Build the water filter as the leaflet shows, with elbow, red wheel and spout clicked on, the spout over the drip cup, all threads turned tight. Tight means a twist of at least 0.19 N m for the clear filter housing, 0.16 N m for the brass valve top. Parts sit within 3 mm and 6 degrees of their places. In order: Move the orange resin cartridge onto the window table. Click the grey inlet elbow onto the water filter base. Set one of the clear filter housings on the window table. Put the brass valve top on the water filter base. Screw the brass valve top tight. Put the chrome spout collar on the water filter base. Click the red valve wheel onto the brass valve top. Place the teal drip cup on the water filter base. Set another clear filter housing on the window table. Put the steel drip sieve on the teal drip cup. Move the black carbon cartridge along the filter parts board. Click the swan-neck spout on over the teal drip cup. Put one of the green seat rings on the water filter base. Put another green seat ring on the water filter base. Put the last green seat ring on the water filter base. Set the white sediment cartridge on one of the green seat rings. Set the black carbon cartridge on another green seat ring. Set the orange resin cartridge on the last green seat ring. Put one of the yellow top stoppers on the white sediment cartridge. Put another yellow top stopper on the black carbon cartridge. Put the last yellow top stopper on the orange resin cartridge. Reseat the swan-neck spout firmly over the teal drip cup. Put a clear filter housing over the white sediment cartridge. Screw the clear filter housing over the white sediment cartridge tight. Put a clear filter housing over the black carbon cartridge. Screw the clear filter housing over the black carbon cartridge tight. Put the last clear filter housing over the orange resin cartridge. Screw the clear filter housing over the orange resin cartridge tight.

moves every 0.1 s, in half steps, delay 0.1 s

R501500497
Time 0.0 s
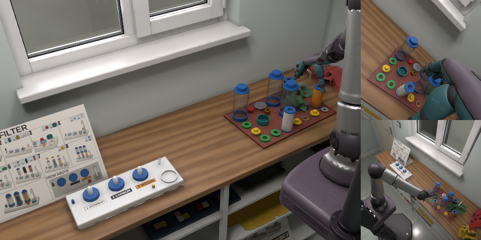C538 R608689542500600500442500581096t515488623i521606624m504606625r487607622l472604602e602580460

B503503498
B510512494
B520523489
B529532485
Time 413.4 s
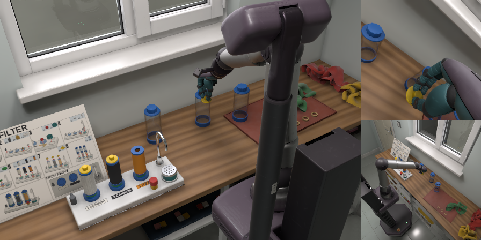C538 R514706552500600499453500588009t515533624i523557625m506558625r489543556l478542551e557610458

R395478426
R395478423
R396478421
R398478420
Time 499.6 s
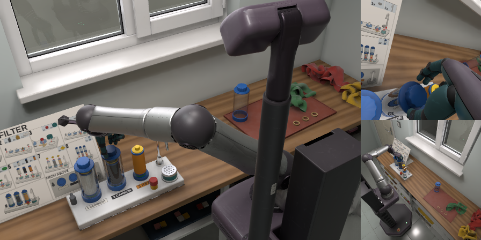C538 R432713491501600499508501600055t515512624i523582626m506582626r490540565l478539558e502636419

R503500496501368502500
R503498496502380503500
R501498497502392503500l501500501
R502496499502406503500
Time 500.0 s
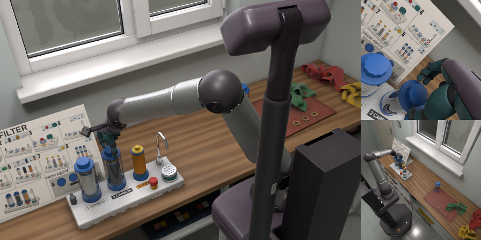C538 R432714490501600499437502578055t515512624i523582626m506582626r490540566l478539559e518621431

R502494499501416502500
R503494501499420503500
R504494500499420503500
R503494501499420503500
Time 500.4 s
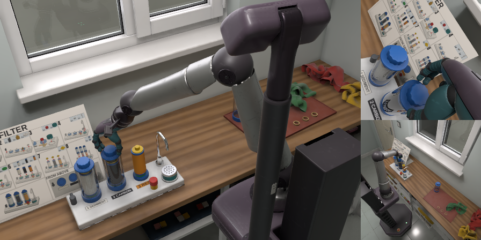C538 R432714490502600500405502532055t515512624i523582626m506582626r490540566l479539560e528616455

R502492499499418503500
R502494499497410504500e515526604
R502496499497392502500
R503496501497374502500
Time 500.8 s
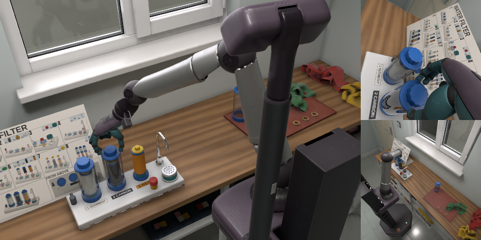C538 R432713490501600501401502488055t515512624i523582626m506582626r490540566l479539560e531617468

R503494501497364502500
R504494503497358502500
R505496502497358502500
R506498503497364499500
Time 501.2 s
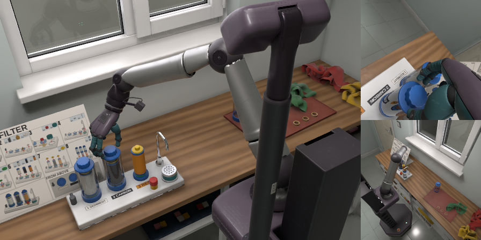C538 R432713490500600501448501414055t515512624i523582626m506582626r490540566l479539560e523633490

R506500503497386499500
R505500502499414498500
R505500502499450498500
hold
